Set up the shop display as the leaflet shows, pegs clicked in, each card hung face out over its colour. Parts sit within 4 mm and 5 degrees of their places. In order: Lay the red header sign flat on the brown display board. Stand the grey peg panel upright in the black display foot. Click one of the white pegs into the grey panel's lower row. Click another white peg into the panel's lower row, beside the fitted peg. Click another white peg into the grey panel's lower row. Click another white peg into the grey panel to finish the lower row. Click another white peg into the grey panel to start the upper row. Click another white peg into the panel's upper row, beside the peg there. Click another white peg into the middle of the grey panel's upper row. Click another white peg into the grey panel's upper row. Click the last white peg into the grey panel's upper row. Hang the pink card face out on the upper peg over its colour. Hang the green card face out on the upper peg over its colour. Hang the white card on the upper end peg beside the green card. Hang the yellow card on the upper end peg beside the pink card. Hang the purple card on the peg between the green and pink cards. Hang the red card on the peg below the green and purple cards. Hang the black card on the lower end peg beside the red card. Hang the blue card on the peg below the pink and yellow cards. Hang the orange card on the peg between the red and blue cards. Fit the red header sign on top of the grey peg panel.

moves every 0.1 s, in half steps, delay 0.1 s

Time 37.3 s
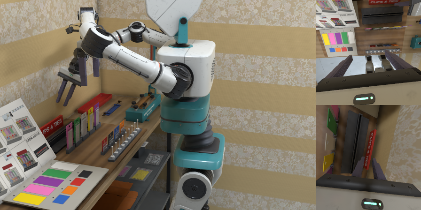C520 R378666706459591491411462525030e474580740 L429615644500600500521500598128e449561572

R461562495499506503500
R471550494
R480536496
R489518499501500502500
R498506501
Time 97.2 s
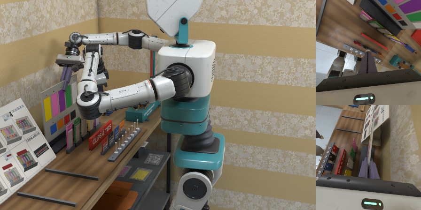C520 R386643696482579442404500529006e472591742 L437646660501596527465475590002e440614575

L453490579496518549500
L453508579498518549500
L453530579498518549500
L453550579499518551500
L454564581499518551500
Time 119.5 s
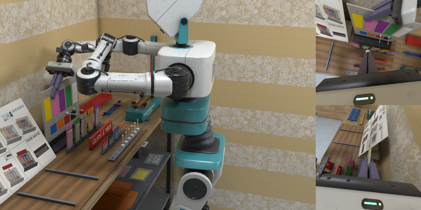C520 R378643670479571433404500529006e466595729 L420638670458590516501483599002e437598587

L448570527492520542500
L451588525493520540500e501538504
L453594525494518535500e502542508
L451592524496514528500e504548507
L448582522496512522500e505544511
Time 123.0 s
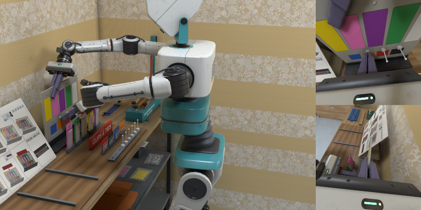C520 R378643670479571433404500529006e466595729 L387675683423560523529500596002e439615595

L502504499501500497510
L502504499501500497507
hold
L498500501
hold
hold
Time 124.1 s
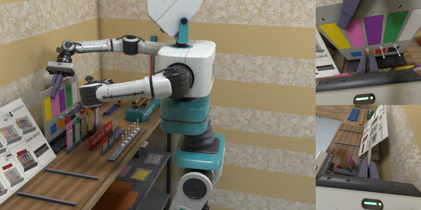C520 R378643670479571433404500529006e466595729 L395668681424560524529499596009e439614593

L561470475502488474500
L556492472505482461500
L552510473507478454500
L551520474508476451500
L551522476508476451500
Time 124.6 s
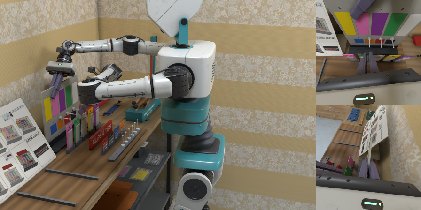C520 R378643670479571433404500529006e466595729 L411663674441579518514488598009e438610589

L551522476508478451500
L552522478508478451500e503516476
L552522478511478453500
L552526480509478453500
L552528478508478451500
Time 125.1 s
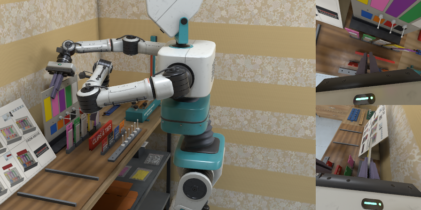C520 R378643670479571433404500529006e466595729 L426669668478596517485479597009e439615583

L552528480508478451500
L552530480508478451500
L550532480509478453500
L551534482509478453500
L553534482508478451500
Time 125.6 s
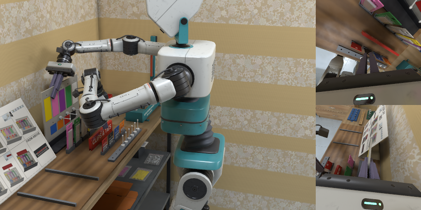C520 R378643670479571433404500529006e466595729 L441676662518595525457485589009e443625574

L554536483509478453500
L553540488509480455500e530540461
L550548499506486465500e528538477
L544556514502492480500
L536556520502496493500
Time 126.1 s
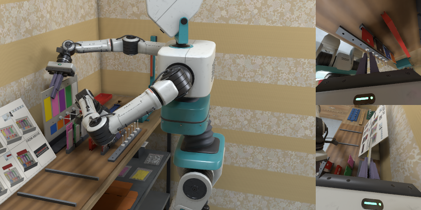C520 R378643670479571433404500529006e466595729 L456688660547581536439499579009e450637565

L525548520
L514532512500500500500
hold
L498506501
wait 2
L498506501500500500491
hold
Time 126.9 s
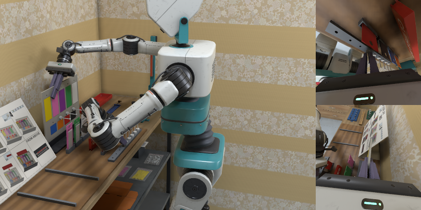C520 R378643670479571433404499529006e466595729 L461696663548580537438500579009e453643567

hold
hold
hold
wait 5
L498496501
L498476501
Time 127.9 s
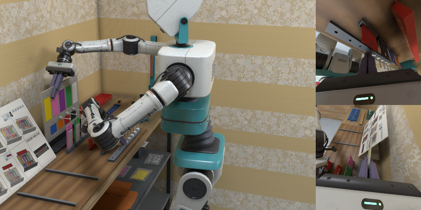C520 R378643670479571433404499529006e466595729 L461695663548580538438500579002e453643567

L496444501
L494418500499502503500
L479416498496508514500
L460430498494514529500
L445448498493518538500
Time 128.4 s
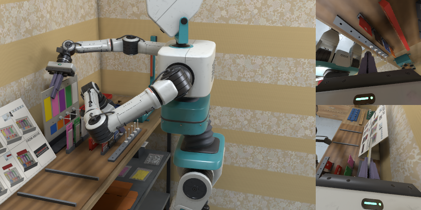C520 R378643670479571433404500529006e466595729 L458678663542584534441496581002e449636568

L437460499490522543500
L435466499491522545500
L433468500491522547500
L433468500491522547500e481444519
L433466500491520547500e484448517
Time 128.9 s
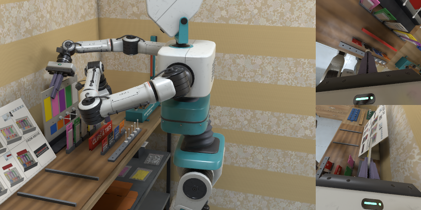C520 R378643670479571433404500529006e466595729 L441667662509597522463483592002e442622575

L433464500491520547500e489456512
L434464502491522545500
L434466502491522545500
L434474502491522545500
L434486502493522546500
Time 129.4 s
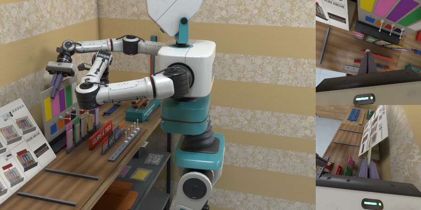C520 R378643670479571433404500529006e466595729 L423657663470594516491481598002e438610578

L434500504493520546500
L434516504491520547500
L436532503491520545500e502510487
L435544505493522544500e504518486
L431550509494520542500e505526488
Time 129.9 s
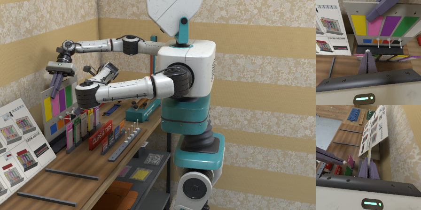C520 R378643670479571433404500529006e466595729 L406660663436575518517491598002e438609577

L430552511494516533500
L429550515496510520500
L438542517499504511500
L452532513
L469520508
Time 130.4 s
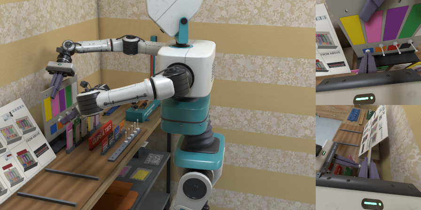C520 R378643670479571433404500529006e466595729 L389672667423560523529500596002e440616578

L485508505
hold
L498502501
hold
L494504500
L486506502e499494503
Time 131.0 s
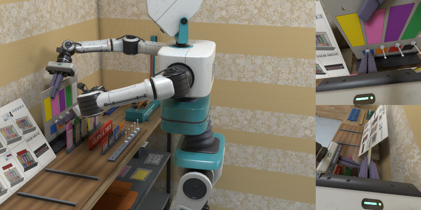C520 R378643670479571433404500529006e466595729 L386674668423560523529500596002e440617579

L485506505500502500500
R500526500499500498500 L487504504
L490504501500500500500
R499526498499498498500 L492506500
L494510500
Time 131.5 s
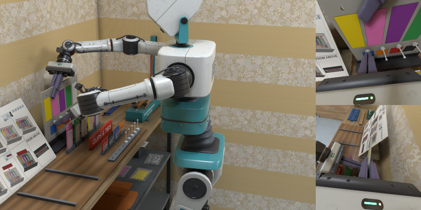C520 R378643670479571433404500529006e466595729 L384674668423560524529500596002e440617579

R501526497 L494512500
R503526497 L492510500500500500500
R505528496499496498500 L490500501
R508530493499494496500 L484496501501498502500
R514532490498492492500 L477494501501498504500
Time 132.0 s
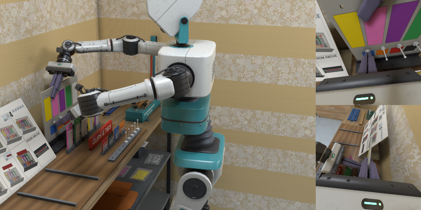C520 R378643670479571433404500529006e466595729 L384675668423559524529500596002e440618579

R517534486498490492500 L471490503
R519534486 L467488502
L468488504502498506500
hold
R512532490498492494500 L480494502502500506500
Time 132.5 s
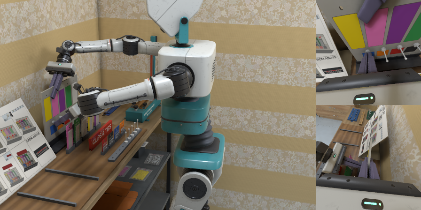C520 R378643670479571433404500529006e466595728 L382675669423560523529500596002e440617580

R503528497499498498500 L494500500501500502500
R500524500500500500500 L502502499
L502504499e499496503
Le498494501
L502502499499500498500
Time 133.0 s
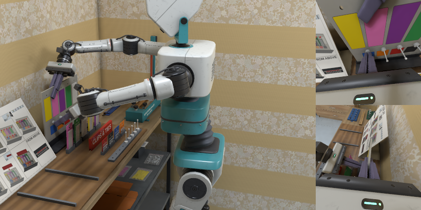C520 R378643670479571433404499529006e466595730 L382675669423559524529500596002e440617580

hold
hold
L498502501500500500500
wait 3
L498502501500500500510
L498502501500500500507
hold
hold
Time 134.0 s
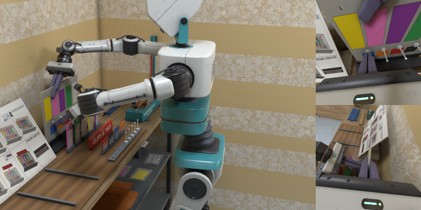C520 R378643670479571433404499529006e466595729 L382675669423559524529500596002e440617580

hold
hold
hold
hold
L506498498
L523486493499500498500
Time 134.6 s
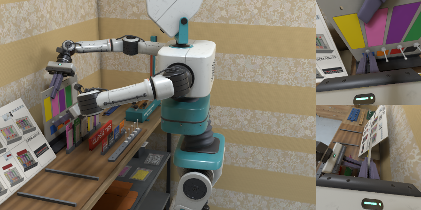C520 R378643670479571433404499529006e466595729 L383675669423559524529500596009e440617580

L540468488
L552452484
L558446484500496494500e497470482
L561454487503490482500e495468497
L560470492506486471500e496476508
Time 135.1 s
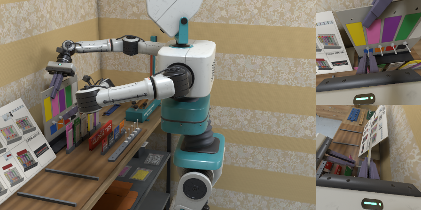C520 R378643670479571433404499529006e466595729 L396663665425562523528498596009e439613575

L558488497507482460500e497488509
L555498502507480454500e497494518
L555504502507478454500e498500513
L555504502509478455500e499502511
L555502502509480453500
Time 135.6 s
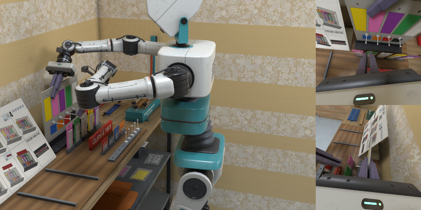C520 R378643670479571433404499529006e466595729 L412661664449585517507485599009e438609578

L556500504507480454500
L556500504507480456500
L557502503509480455500
L557504503509478453500
L556508504507478454500
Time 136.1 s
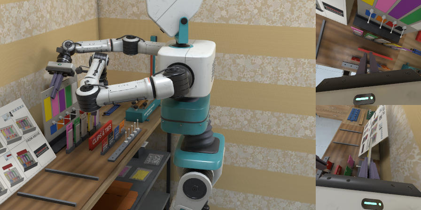C520 R378643670479571433404499529006e466595729 L428660665486597518480479596009e439612580

L556518504507480456500
L556530506509480455500
L556542506509480455500
L554554506507480456500e518552478
L554568506507480456500
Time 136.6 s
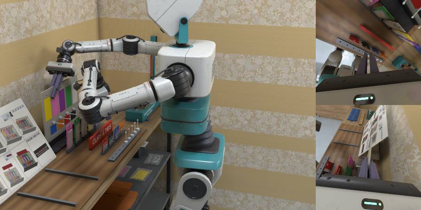C520 R378643670479571433404499529006e466595729 L445668666523594526454487588009e441623578

L555576508508480458500
L552580511507482462500
L546576515506488473500
L540568521502494487500
L532558524501498496500
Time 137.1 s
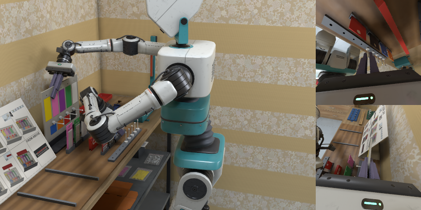C520 R378643670479571433404499529006e466595729 L459688669547580537439500579009e449639573

L523544520
L512532511
L504516505
hold
hold
L498506501500500500491
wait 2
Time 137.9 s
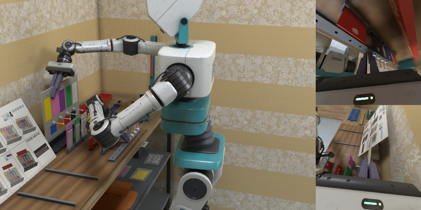C520 R378643670479571433404499529006e466595729 L464696673547580537438500579009e452645575

hold
hold
hold
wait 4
L498500501
L498480501
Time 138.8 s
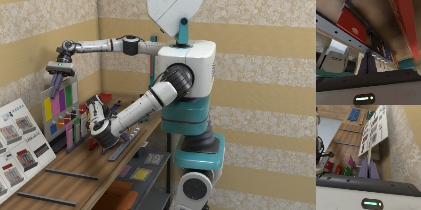C520 R378643670479571433404499529006e466595729 L464695673547580537438500579002e452645575

L498452501
L494424500499502503500
L484416496497506509500e470452505
L464426490494512523500
L445444484492516534500
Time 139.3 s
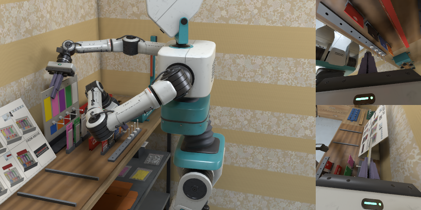C520 R378643670479571433404499529006e466595729 L461679672543583535441497580002e448638576

L436458482492520542500
L431466481493522544500
L431468481491522545500
L430468482491520545500
L430466484491520545500
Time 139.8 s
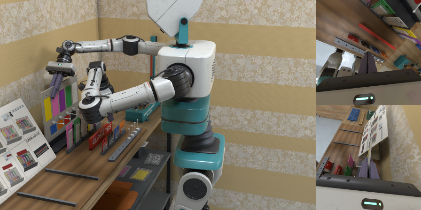C520 R378643670479571433404499529006e466595729 L444668667512597523461484591002e441623579

L430464484491522545500
L430464484491522547500
L430464482491520547500
L430462484491520545500
L431460486491522545500e498462486
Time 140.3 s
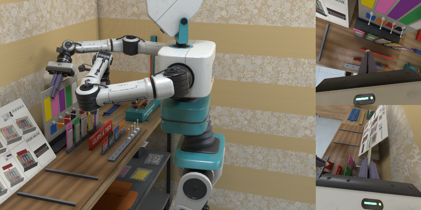C520 R378643670479571433404499529006e466595729 L426657662473595516489480597002e439611578

L433460485493522544500e500462481
L433460485493520544500
L431460488491520545500
L429458488491520545500
L428458491493520544500
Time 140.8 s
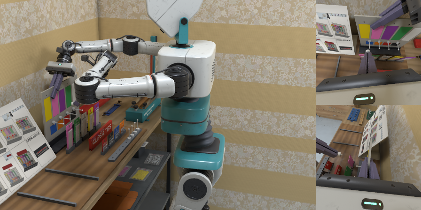C520 R378643670479571433404499529006e466595729 L407645658439577518515490598002e439603573

L424466496493518540500
L418480506496512526500e504494484
L423492513498508515500e501498497
L439500513e499500509
L461506510
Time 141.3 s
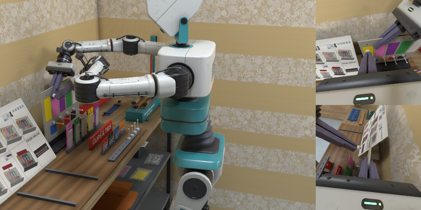C520 R378643670479571433404499529006e466595729 L387639659423560523529500596002e440601568

L481504506500500500500
hold
hold
L490502503
L485502505
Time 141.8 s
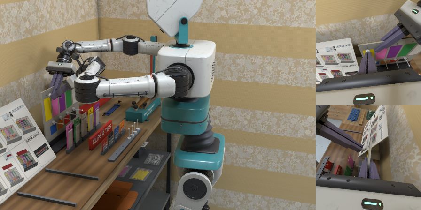C520 R378643670479571433404499529006e466595729 L384639660423559523529500596002e439601569

L485502507
R499524498 L489502504
R501524497499498498500 L492504502
L494508500
L494512500
